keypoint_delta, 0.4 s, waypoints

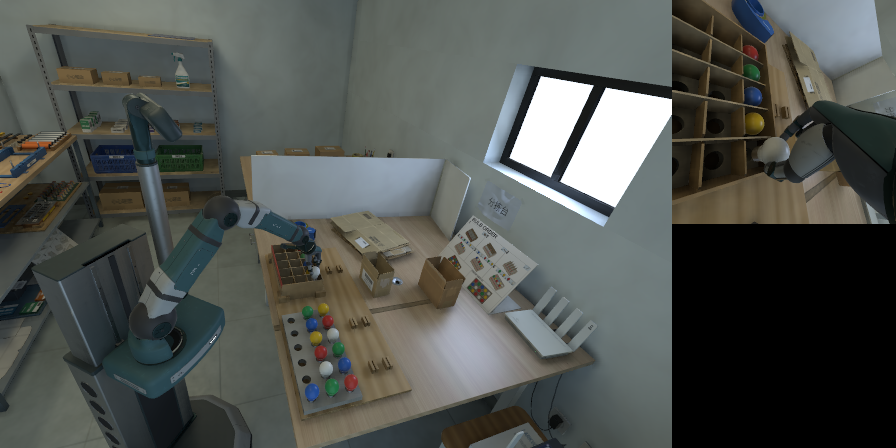R -4 873 1089, 15 98 -15, 45 7 89, 25, tips 15 19 124, 15 73 126, 6 44 63. Base. Camera 1761, 5 51 86, 100 -10 0

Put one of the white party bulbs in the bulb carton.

R500512500506501514493499487t501507499i501493499m500500500 B500500500
